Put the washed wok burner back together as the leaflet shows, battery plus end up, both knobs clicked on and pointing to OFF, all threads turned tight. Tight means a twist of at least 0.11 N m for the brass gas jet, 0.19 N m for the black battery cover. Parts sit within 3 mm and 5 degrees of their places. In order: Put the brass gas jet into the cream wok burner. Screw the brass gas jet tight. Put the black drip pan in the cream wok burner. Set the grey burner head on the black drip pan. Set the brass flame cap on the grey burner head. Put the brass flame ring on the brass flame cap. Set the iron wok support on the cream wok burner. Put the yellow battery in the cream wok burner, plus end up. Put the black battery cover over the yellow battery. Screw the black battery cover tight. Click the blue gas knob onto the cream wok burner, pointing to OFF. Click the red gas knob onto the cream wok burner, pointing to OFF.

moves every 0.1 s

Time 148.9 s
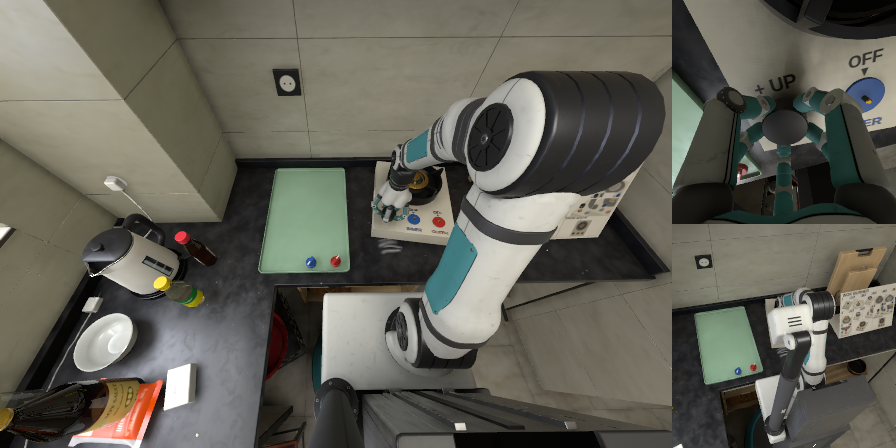C558 R545667365500600500522500402045t500471646i529491646m518525646r482525647l472491646e543534292

R501500499500498500500t500499500i501500500m501500500r500501500l499500500
R501500499500497500500
R500500499500492500500t500500499m500500499r500500499
R500500499500485500500t500499500i500500499r500500499l500500499
R501500499500469500500t500496500i503499500m502502500r498503500l497499500
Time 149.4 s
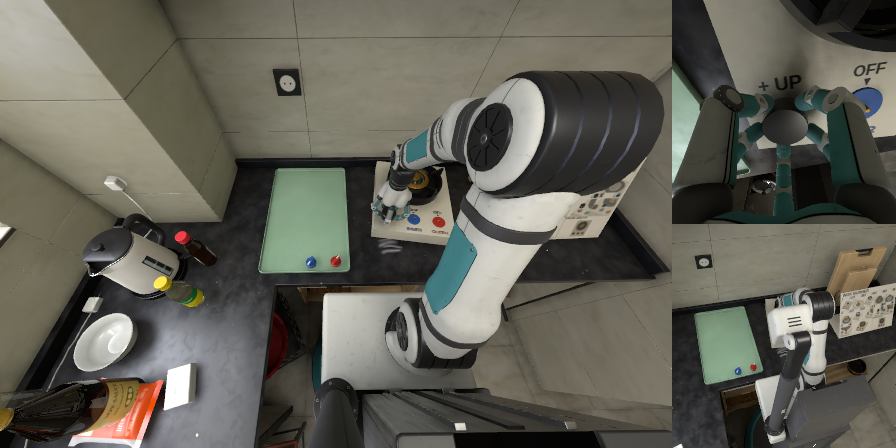C558 R545667365500600500534500406049t500469646i531490647m519528646r480526646l470490646e543534292

R501500499500454500500t500493500i506498500m504505500r496506500l493498500
R501499499500448500500t500494500i506498500m504505500r497505500l493498501
R501499498500446501500i503499500m502502500l496499500
R501499498500446501500r500501500
R501499499500447500500
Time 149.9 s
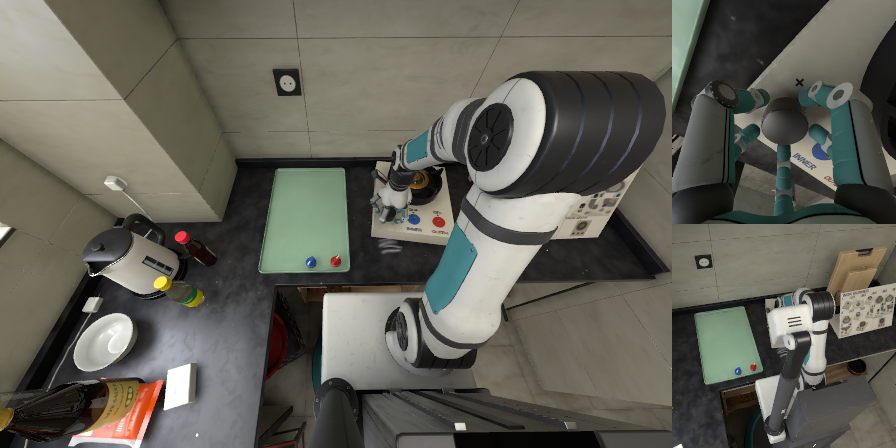C558 R545668365500600500596500472061t500462646i537488647m523532646r477531646l464488646e543534292

R501499500500447500500
R501499500500448500500
R501499499500449500500
R501499499500449500500
R501499499500449500500
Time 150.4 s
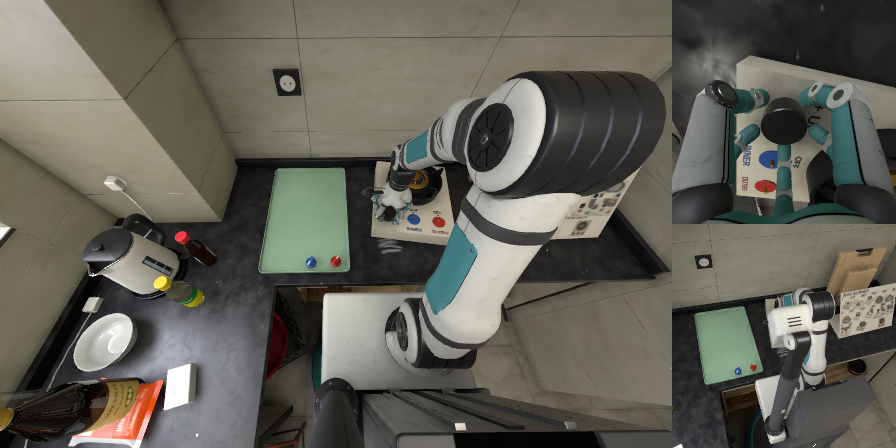C558 R545667365501600500570500571061t500462646i537488647m523531646r477532646l464488646e543534292

R501500499500449500500
R501500499500449500500
R501499499500449500500
R501499499500449500500
R500499499500449500500
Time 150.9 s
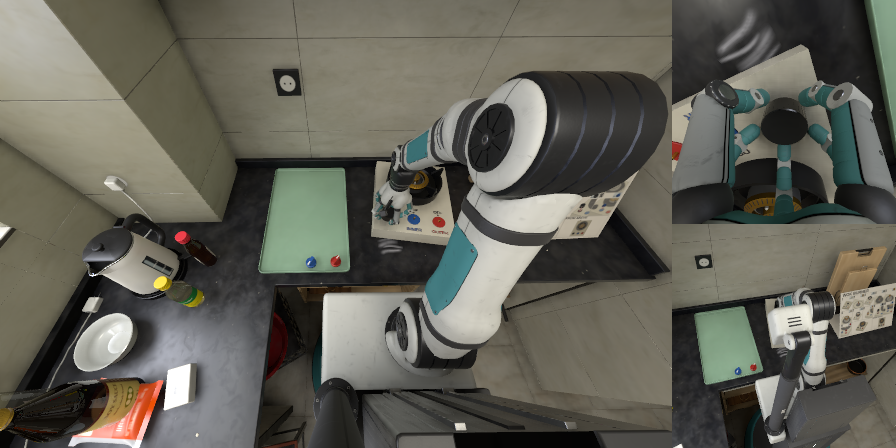C558 R545667365500600500482500598061t500462646i537488647m523531646r477532646l464488646e543534291

R500499499500449500500
R501499499500449500500
R501499499500449500500
R501499499500449500500
R501499500501448500500
